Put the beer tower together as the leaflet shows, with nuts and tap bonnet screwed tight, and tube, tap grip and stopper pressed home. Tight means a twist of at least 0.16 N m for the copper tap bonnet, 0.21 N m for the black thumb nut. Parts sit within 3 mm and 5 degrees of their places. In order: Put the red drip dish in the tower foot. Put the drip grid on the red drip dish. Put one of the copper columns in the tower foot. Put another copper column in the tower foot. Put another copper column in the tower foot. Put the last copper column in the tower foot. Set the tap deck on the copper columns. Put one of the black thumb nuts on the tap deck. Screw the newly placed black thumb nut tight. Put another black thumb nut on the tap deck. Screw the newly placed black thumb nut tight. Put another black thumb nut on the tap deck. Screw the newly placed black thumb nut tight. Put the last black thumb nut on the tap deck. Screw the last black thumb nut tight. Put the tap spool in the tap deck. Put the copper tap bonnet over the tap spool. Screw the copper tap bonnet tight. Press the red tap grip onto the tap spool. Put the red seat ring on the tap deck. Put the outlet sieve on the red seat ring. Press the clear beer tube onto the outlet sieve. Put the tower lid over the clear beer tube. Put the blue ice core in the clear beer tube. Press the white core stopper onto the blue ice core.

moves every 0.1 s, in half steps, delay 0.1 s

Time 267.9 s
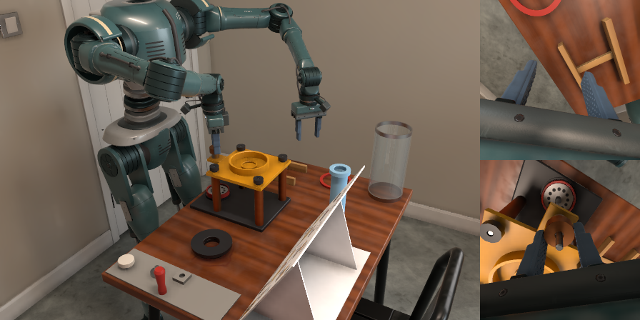C529 R472661560501600501485499599035e451581491 L550671595500600500404500472058e530581659

R499500498500606500500
R500500500500616500500
R501500502500618500500e496520498
R501500502502618499500
R502500503502618499500
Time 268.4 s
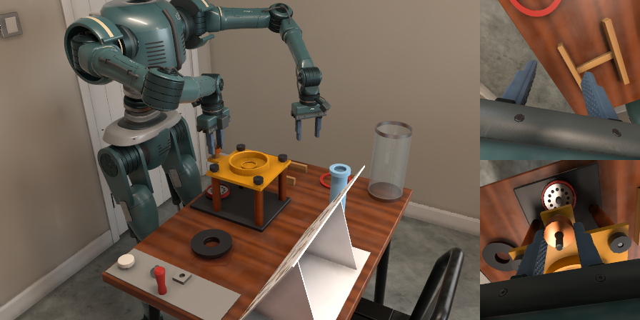C529 R472661559501600499572499569035e449587490 L550671595500600500404500472058e530581659

R503500505502616499500
R504500507503618498500
R506500506503620498500
R509500507503620498500
R510500506502618496500
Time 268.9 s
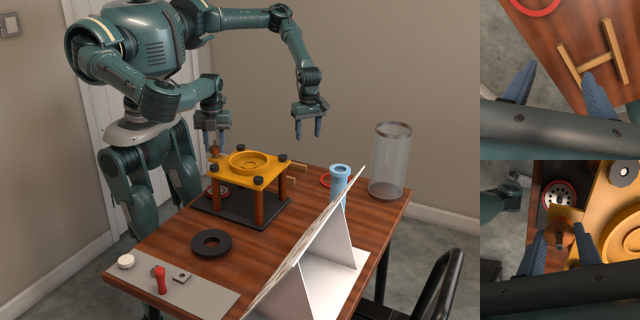C529 R471661559500600499595500470035e446596489 L550670595501600500404500472058e530581659

R511500503501618497500
R510500501501618497500
R510500501501618497500
R510500501501620497500
R511500498500620496500
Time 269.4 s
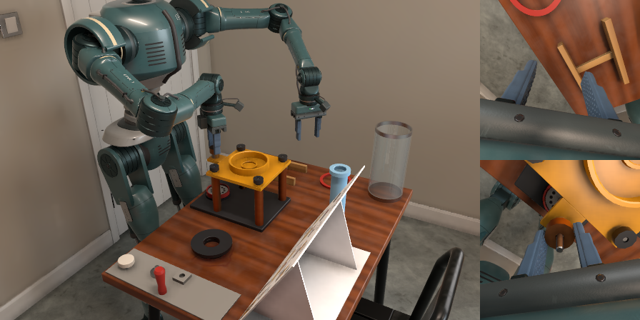C529 R471661560500600500520500402034e443605490 L550670595500600500404500472058e530581659

R511500498500618496500e487528505
R511500498501618497500
R511500498499618498500
R510500497499620498500
R510500497499620498500
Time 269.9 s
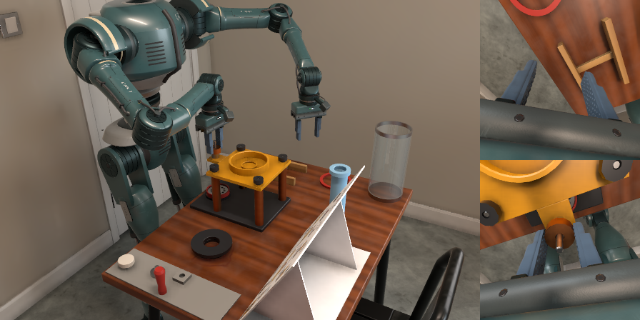C529 R471661560500600501424500435035e439614492 L550670595500600500404500472058e530581659

R508500498499594498500
R506500499499548498500
R505500501501516497500
R507500503501504497505
hold
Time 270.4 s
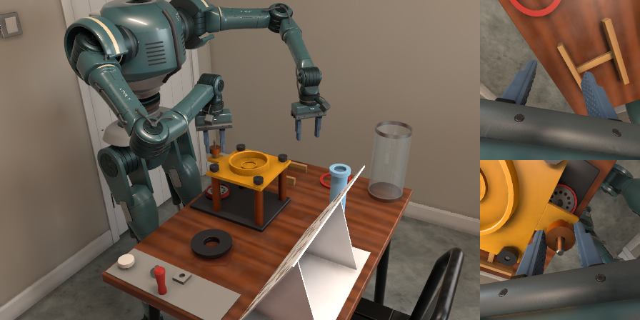C529 R472661559501600500401501483036e437618493 L550671595500600500404500472058e530581659

hold
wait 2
R507500503502524499500
R507500503502544499500
R507500503501536497500
hold
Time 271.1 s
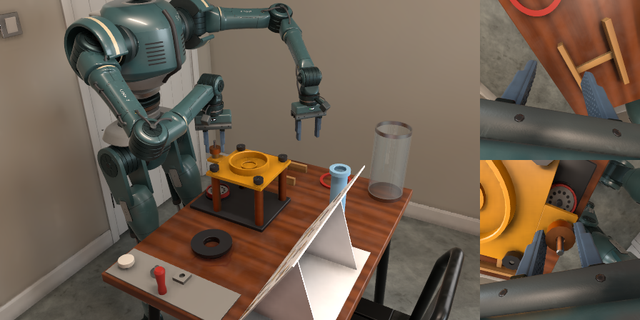C529 R472661559501600501400501502036e436620494 L550670595500600500404500472058e530581659

hold
hold
R507500500501500497513
hold
hold
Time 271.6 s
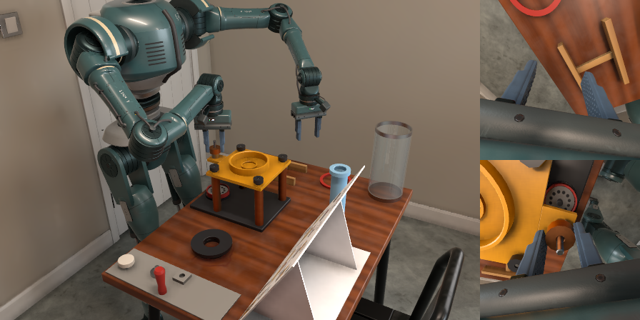C529 R472661560502600500400502505039e436620494 L550670595500600500404500472058e530581659

hold
hold
hold
R500474500
R499452494499496503500
R496454463498484501500
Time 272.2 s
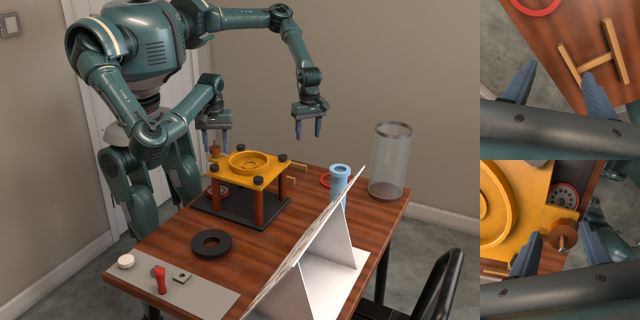C529 R472659560502600501400502504048e436619494 L550671595500600500404500472058e530581659

R490476425500470500500
R488500393500460500500
R484518384500456500495
R484524379498454501500
R482526380498452501500
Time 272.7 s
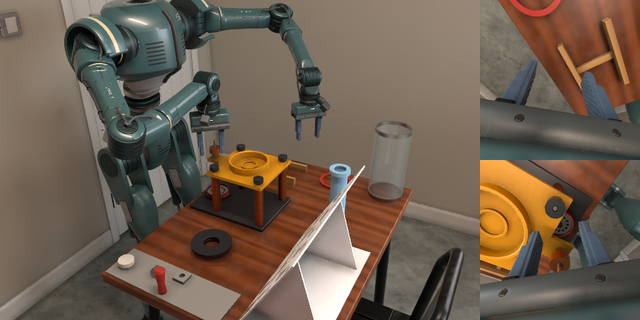C529 R470655536502600500404502473043e419609477 L550671595500600500404500472058e530581659

R479528378500452500500e407456457
R475530380500452500500
R471530380500452500500
R467532382498452501500
R461532384498452501500
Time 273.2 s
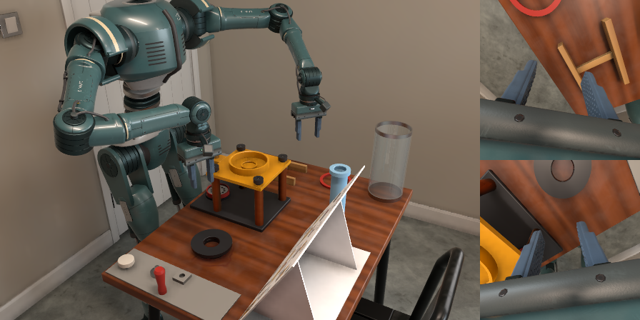C529 R464663505501600500423501436043e395599469 L550671595500600500404500472058e530581659

R458534386500454500500
R452534389500464500500
R450536388499474498500
R450536392500486500500
R448536393498494501500
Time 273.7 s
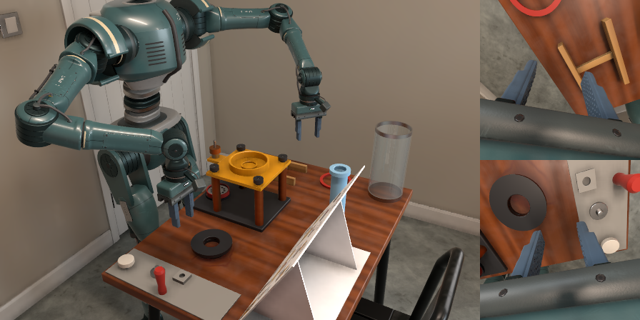C529 R454671478501600500446501416043e382594469 L550671595500600500404500472058e530581659

R452532400
R458530413
R472528442
R486524469
R497514488
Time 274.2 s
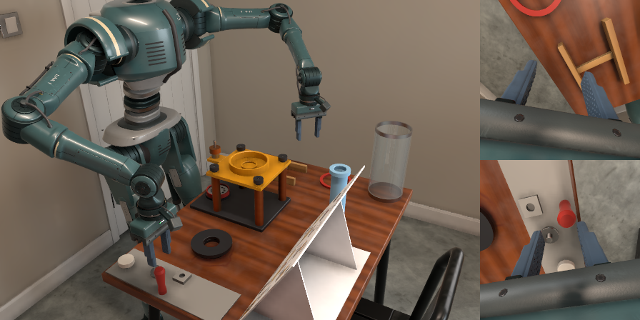C529 R443681454501600500448500414043e376594470 L550671595500600500404500472058e530581659

R500506496
hold
hold
R501514502e506498499
R500530500502500499500
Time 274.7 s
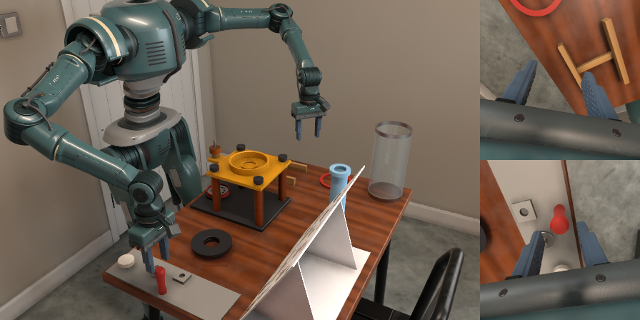C529 R442682453501600499448500414043e377594470 L550671595500600500404500472058e530581659

R500540500
R498544501
R500538500
R500530500
R501516502
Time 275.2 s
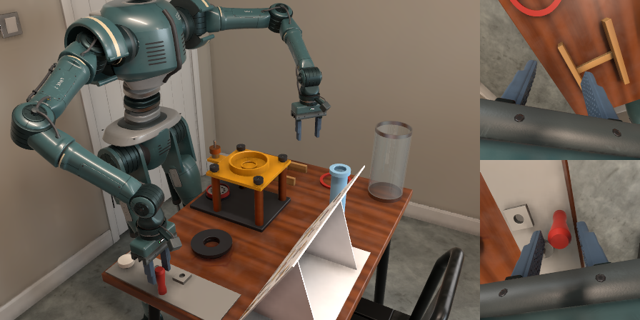C529 R443692453502600500448501414043e380598470 L550671595500600500404500472058e530581659

R500506500
hold
R500500500500500500472
hold
hold
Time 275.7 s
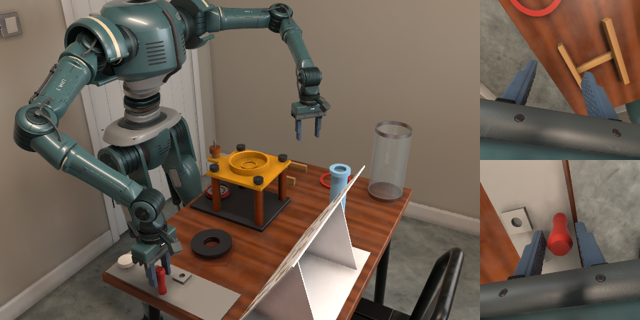C529 R443693453502600500448501414030e381598470 L550671595500600500404500472058e530581659

hold
hold
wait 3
R502480508
R505460520
R515448545
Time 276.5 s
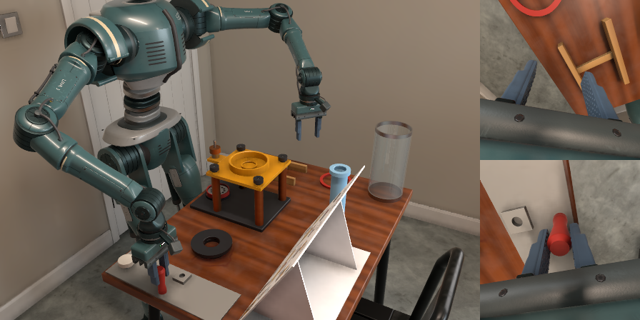C529 R443692453501600500449501414026e380598470 L550671595500600500404500472058e530581659

R523446570500498500500
R526440587500476500500
R526438591500454500500
R527436593500440500500
R528438595501434502500
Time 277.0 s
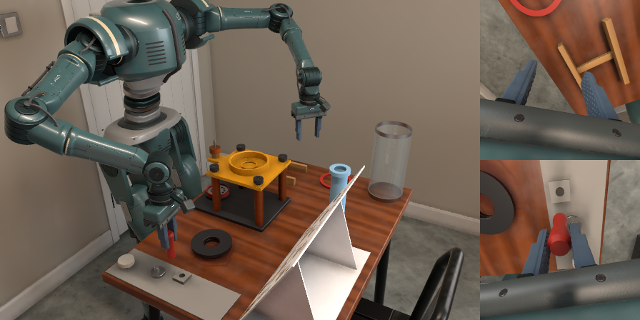C529 R448677472502600500463500407026e377593470 L550671595500600500404500472058e530581659

R528438595501434502500
R529440596500434500500
R529442599500434500500e551498493
R529448599500434500500
R530450601501434502500
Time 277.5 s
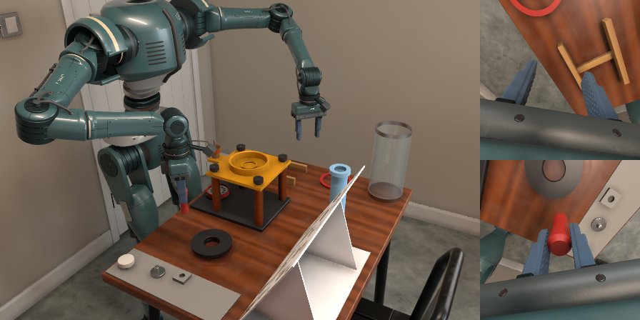C529 R455659500502600499529499404026e389593468 L550671595500600500404500472058e530581659

R528452602501434502500
R529454604503434501500
R530458605502434499500
R530462605500434500500
R531464607500436500500
